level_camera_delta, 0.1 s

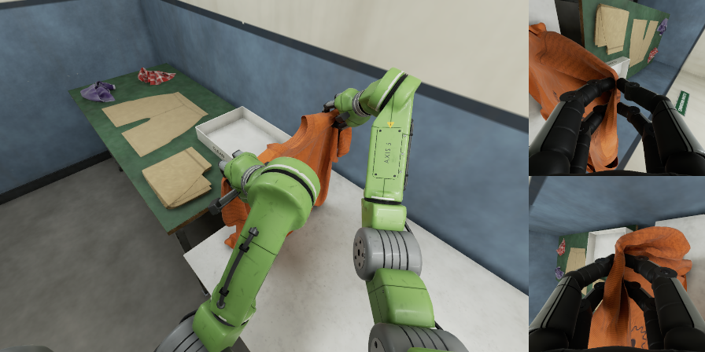R 203 388 627, -18 64 74, 59 67 -44, 0, tips 19 -3 147, 18 11 147, -18 5 146, -18 -5 148. L -66 388 387, -37 58 73, -48 -79 38, 0, tips 18 5 148, 18 -10 148, -18 -6 148, -18 5 146. Base. Head 0 46. Camera 831, 0 72 70, 100 0 0

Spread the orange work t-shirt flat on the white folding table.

R498499500500500500500t500532477i500453466m500458466r500545463 L498500500500500500500t500464474i500549461m500547461r500457465 B483484500
